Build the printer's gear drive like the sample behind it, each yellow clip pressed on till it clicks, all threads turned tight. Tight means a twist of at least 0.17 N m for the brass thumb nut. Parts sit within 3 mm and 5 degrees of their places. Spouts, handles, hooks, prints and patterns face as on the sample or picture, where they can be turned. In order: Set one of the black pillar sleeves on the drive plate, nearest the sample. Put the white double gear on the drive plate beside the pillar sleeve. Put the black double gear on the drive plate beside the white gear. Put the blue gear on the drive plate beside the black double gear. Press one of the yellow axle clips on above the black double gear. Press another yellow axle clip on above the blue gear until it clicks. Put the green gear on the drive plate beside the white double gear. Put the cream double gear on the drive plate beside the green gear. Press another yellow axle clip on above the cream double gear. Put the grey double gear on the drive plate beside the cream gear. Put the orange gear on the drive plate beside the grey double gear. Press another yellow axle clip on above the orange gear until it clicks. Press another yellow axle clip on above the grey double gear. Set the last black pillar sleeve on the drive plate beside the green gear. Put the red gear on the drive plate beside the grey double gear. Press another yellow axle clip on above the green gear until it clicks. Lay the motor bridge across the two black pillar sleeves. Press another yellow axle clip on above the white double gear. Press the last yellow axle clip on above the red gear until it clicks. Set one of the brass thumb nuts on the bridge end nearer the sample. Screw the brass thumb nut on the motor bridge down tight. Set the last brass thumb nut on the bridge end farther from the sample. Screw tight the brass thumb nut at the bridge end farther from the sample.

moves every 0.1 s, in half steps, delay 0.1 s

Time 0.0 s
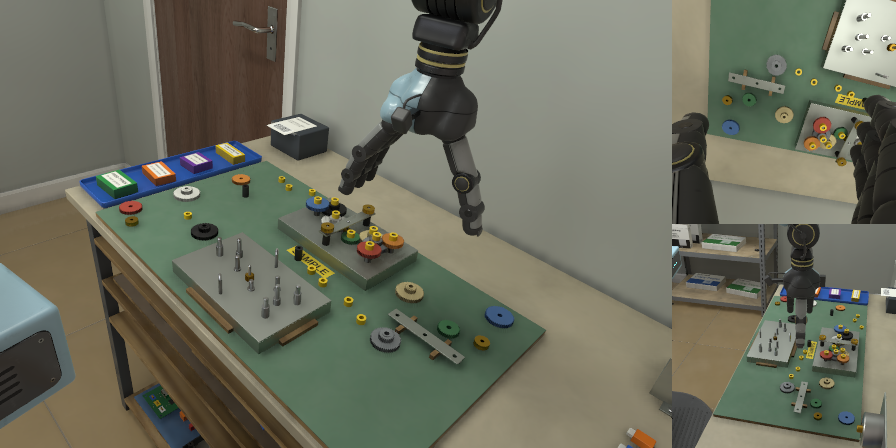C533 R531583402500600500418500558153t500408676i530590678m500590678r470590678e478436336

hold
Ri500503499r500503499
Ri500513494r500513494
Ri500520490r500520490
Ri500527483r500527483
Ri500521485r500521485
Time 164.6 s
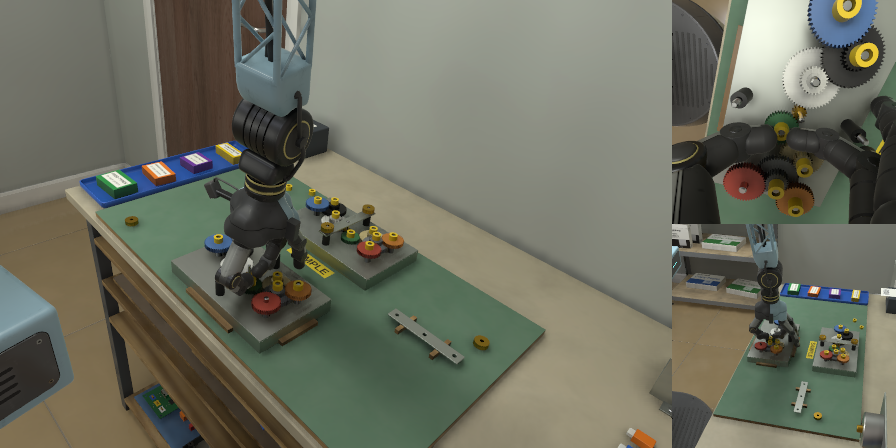C533 R475633411491599505551500586008t500481657i530595676m500512658r470596676e474453377

R502496499
hold
hold
hold
Rt500510494m500484491
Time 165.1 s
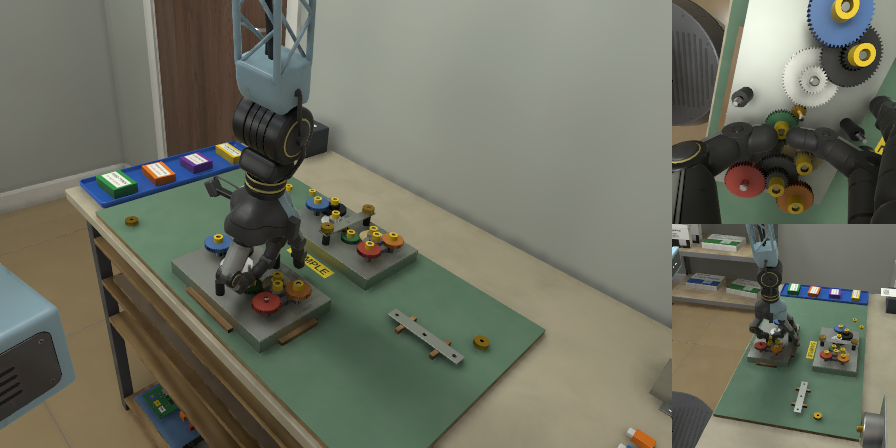C533 R475633411491599505551500586007t500482659i530594676m500512660r470595677e474453376

Rt500500499m500499500
R503490501t500499500m500501500
R504478499t500499500
R521464496501502497500t500499500m500502500
R543458489499504498500t500497500i500511494m500505500r500511494
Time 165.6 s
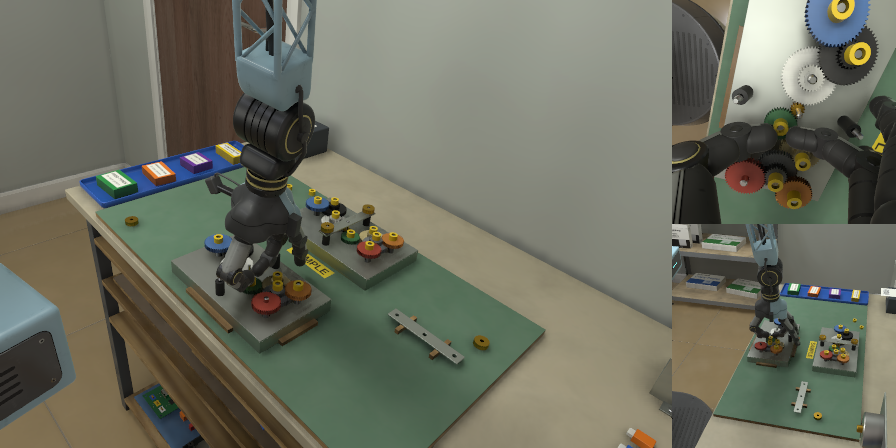C533 R475631411491599505551500586008t500481658i530594676m500512660r470595677e473451375

R571468484499508498500t500494500i500520489m500508500r500517491
R592482480499510498500t500496500i500520488r500517490
R603494478498510497500i500518488r500514490
R604500477498510497500t500500499i500512491
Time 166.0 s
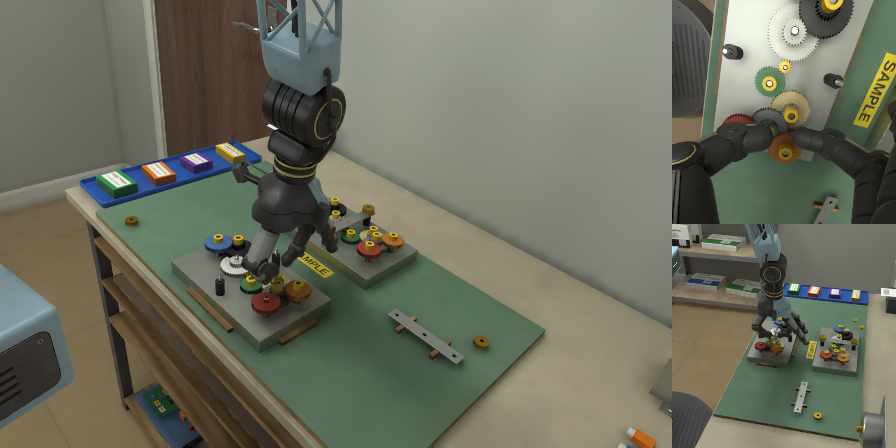C533 R486624408492600505554500584018t500478658i530609669m500518660r470609670e475447367

R603504478498512497500r500508494
R604506477498512497500i500503497
R604506477498512497500i500502498
R603508478498510497500r500505496
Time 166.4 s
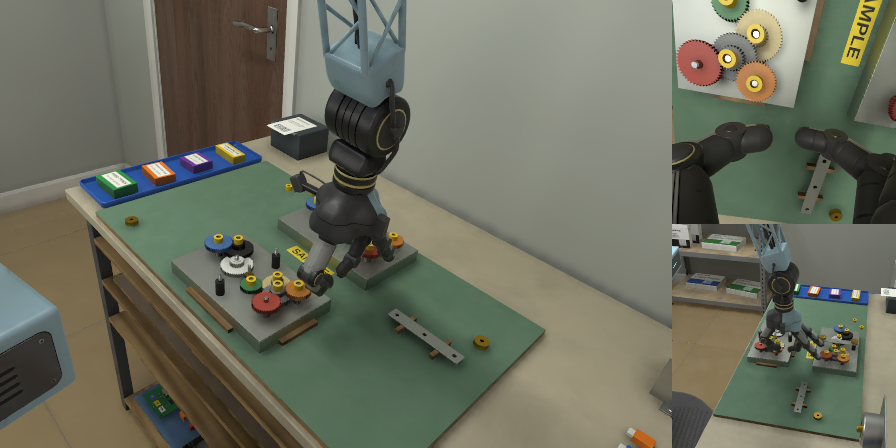C533 R510625403495600504562500579021t500477657i530623658m500521661r470617664e483450362

R603512478497510495500r500505495
R601516479497510495500r500505495
R594522479498510497500r500505496
R586526482498510497500
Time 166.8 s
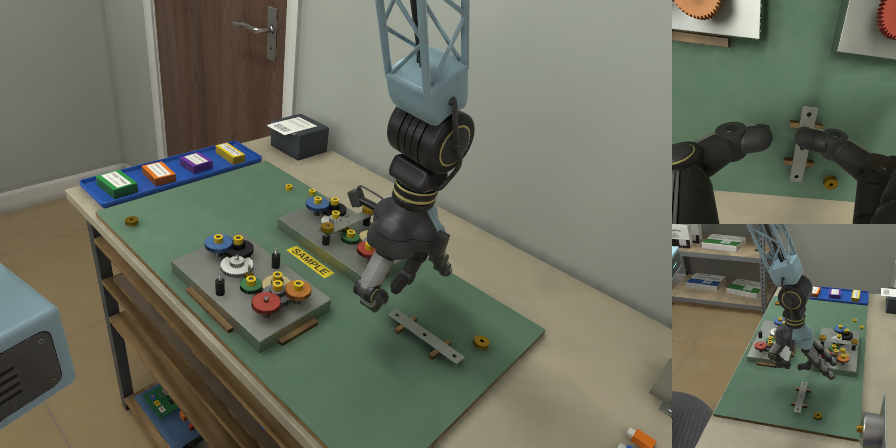C533 R531627398497600502567500574021t500477657i530624657m500521661r470620661e492456360

R562536485498508497500
R536542493
R518538498499502496500
R506526498
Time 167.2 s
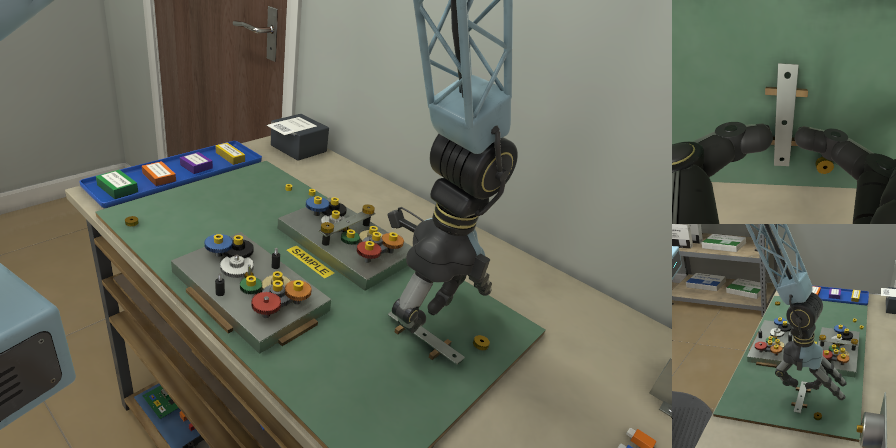C533 R545634395498600501571501570021t500477657i530624657m500521661r470625657e499465360

R498516501499500498500
R498508501
hold
hold
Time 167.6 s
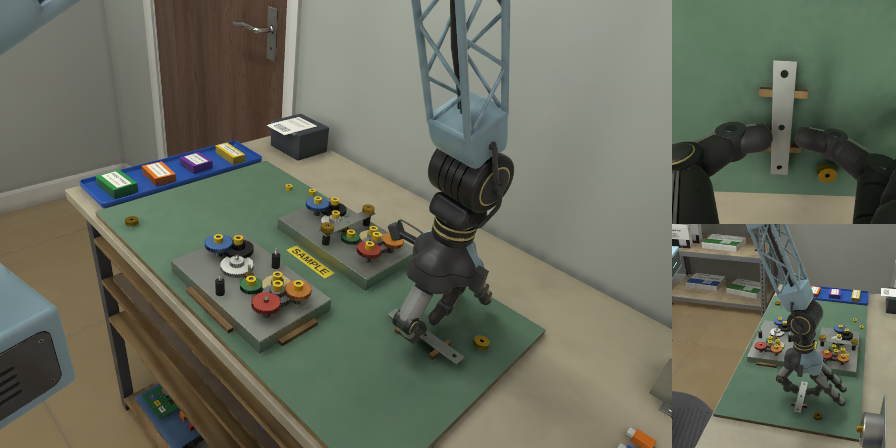C533 R546638395499600500572500570021t500477657i530624657m500521661r470625656e500468362

hold
R500510500
R501518497499500498500
R501522497
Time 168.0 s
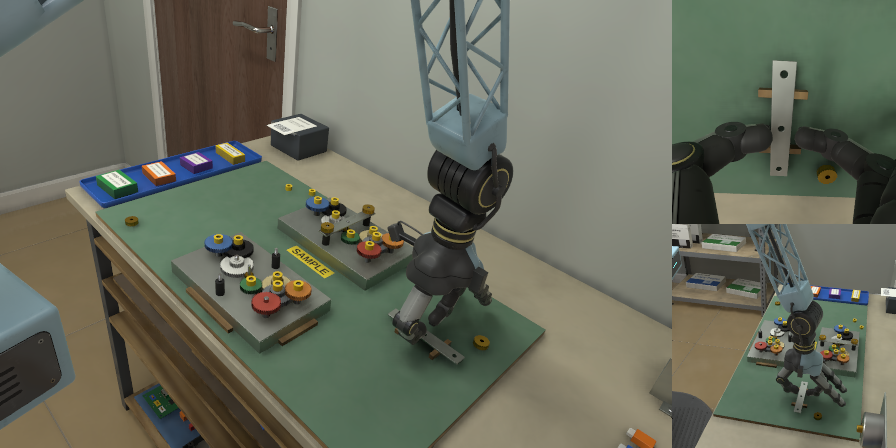C533 R546639395499600500572500570021t500477657i530624657m500521661r470625656e501468363

R500516500
R498510501
hold
hold
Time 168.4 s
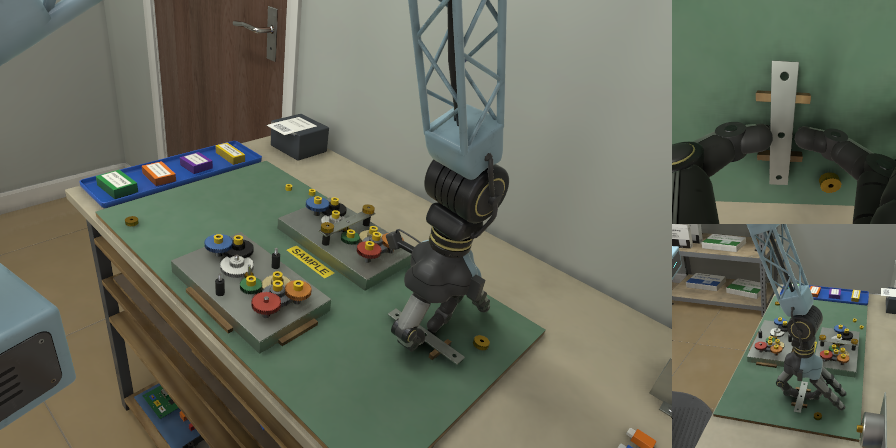C533 R546642395500600500572500570021t500477657i530624657m500521661r470625656e502471364

hold
R502498499t500502500m500498499
Rt500505500m500494499
R500498500
Rt500499500m500495500
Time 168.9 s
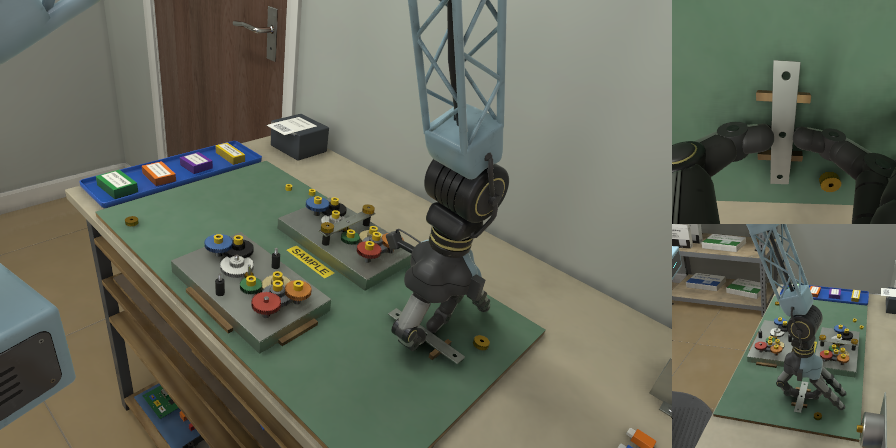C533 R546642395500600500572500570016t500479658i530624657m500518660r470625656e502471364

Rt500500499m500497498r500499501
R500500500t500502498i500496504m500496497r500495504
Rt500504499i500493506m500496498r500494505
R500498500t500504499r500494505
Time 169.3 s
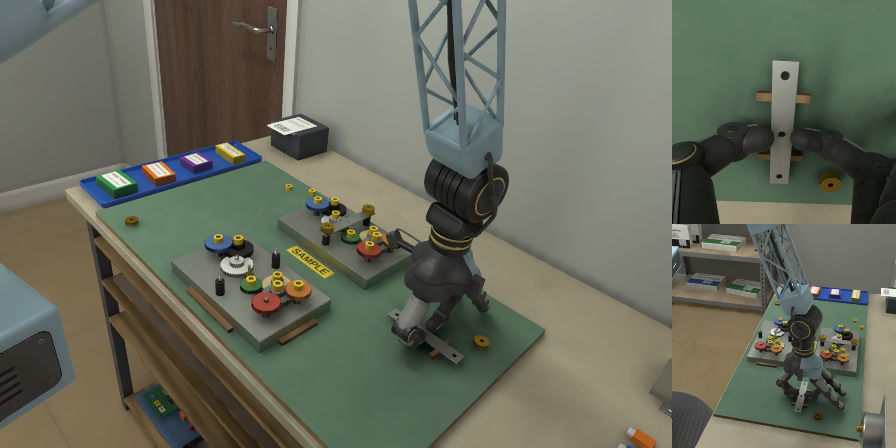C533 R546642395500600500572500570015t500478657i530623659m500516659r470622659e501470364

Ri500497502r500494505
Ri500497502r500494504
Ri500496503m500495498r500496503
hold
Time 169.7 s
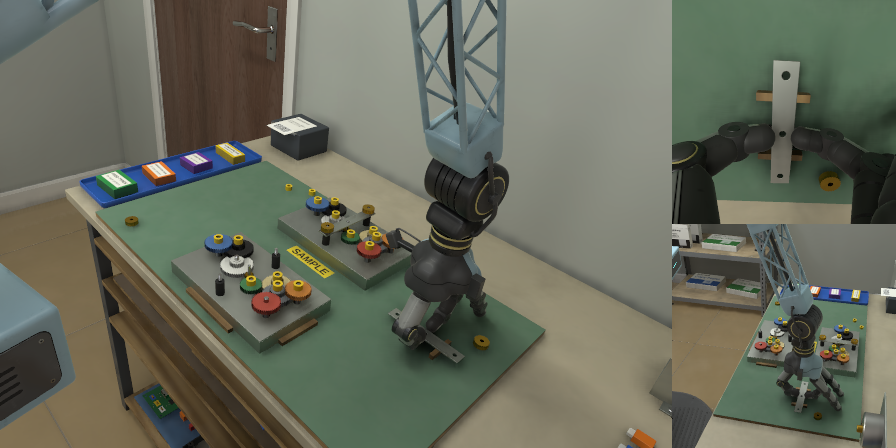C533 R546642395500600500572500570015t500479658i530617663m500517660r470615665e501470364

Ri500508494r500507495
Ri500508494r500508494
Ri500506495r500508494
Ri500503497
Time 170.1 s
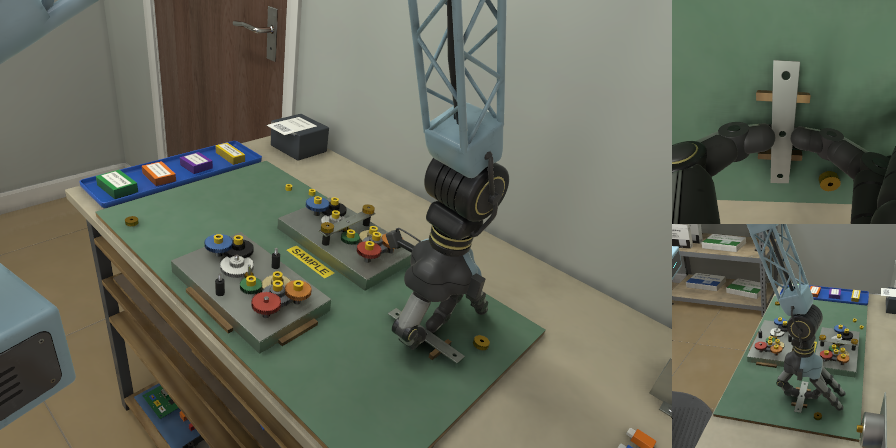C533 R546642395500600500572500570015t500479658i530622659m500517660r470621660e501470364

Ri500503497r500503497
Ri500503497
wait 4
R499486498
R497470499500498500500
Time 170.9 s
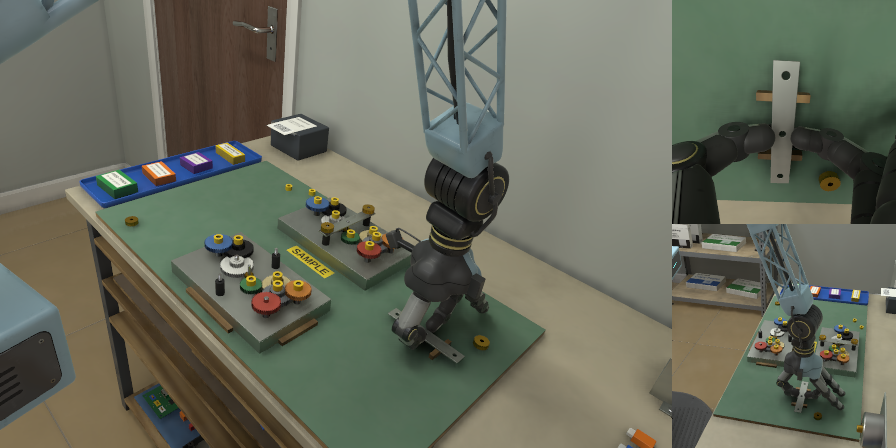C533 R546642395500600500572500570015t500479658i530621661m500517660r470622659e501470364

R489446502500494500500
R477432505500486500500
R460436512500476500500
R443452516500466500500
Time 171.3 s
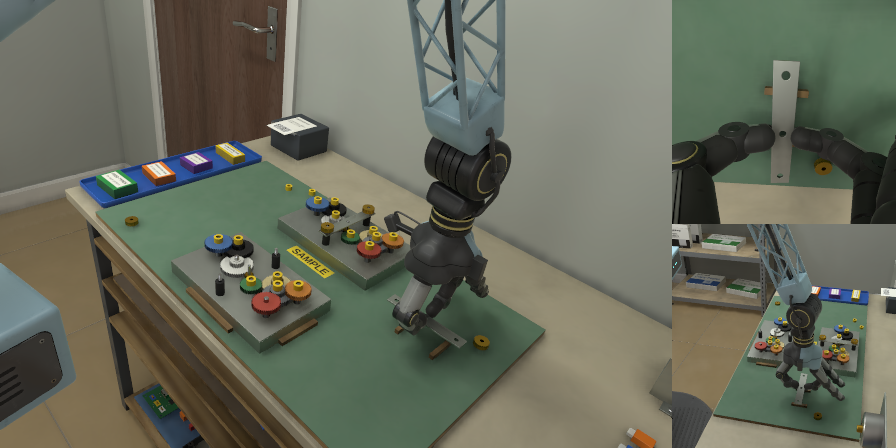C533 R544632396500600500568500573014t500479658i530621661m500517660r470622660e497463361

R436470518498462501500
R436478518498460501500
R436486518500460500500
R434488520501462502500
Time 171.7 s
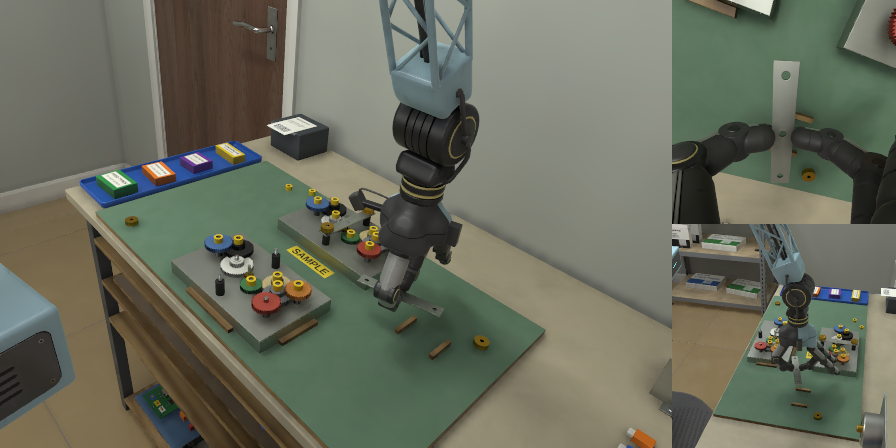C533 R531624399500600500547500588014t500479658i530621661m500517660r470622660e489455360

R433492518501462502500
R436492518500462500500
R436494518500460500500
R434494520498460501500
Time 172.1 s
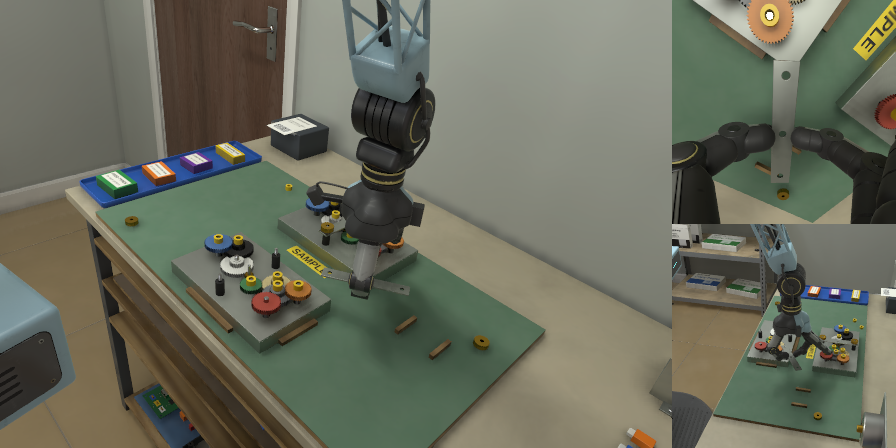C533 R518623403500600501520499598014t500479658i530621661m500517660r470622660e484450361

R436494518498462501500
R437494517500462500500
R436498518500462500500
R436498518500462500500
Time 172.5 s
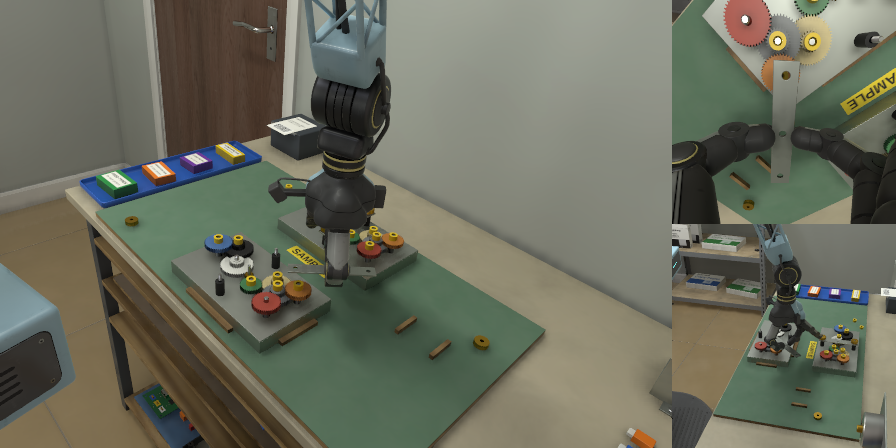C533 R506621406500600500495500600014t500479658i530621661m500517660r470622660e479448363

R434498520498460501500
R434498517499460503500
R436500518501460502500
R437500517500462500500
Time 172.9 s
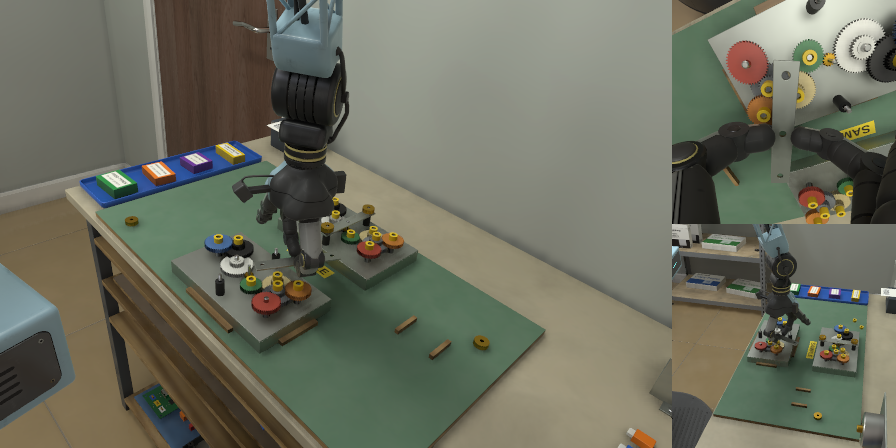C533 R491621411500600500463500593014t500479658i530621661m500517660r470622660e475446366

R436502518500464500500
R440504518500466500500
R449510514500470500500
R459514510500476500500
